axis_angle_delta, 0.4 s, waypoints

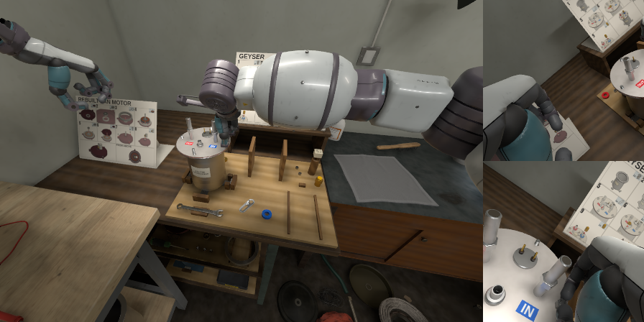R 736 160 227, 1 1 -100, 100 0 1, 2, tips 24 39 133, 28 67 134, 9 56 91. L 632 514 370, 0 1 -100, -98 20 0, 16, tips 24 -33 133, 26 -83 135, 8 -55 93. Base. Head 11 40. Camera 226 15 578, 76 14 -64, 19 -98 0

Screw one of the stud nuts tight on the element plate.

right position: 0.1 0.1 -0.1; rotation: -0.73 -0.04 -0.68 0.1; gripper: 0.6; thumb: -0.6 -0.2 -0.1; index: 0.7 0.4 0.0; middle: 0.0 0.0 0.0
left position: 0.0 0.1 -0.1; gripper: 1.5; thumb: 0.0 -0.1 -0.1; index: 0.0 0.0 0.0; middle: 0.0 0.0 0.0
base: 0.0 0.0 0.0
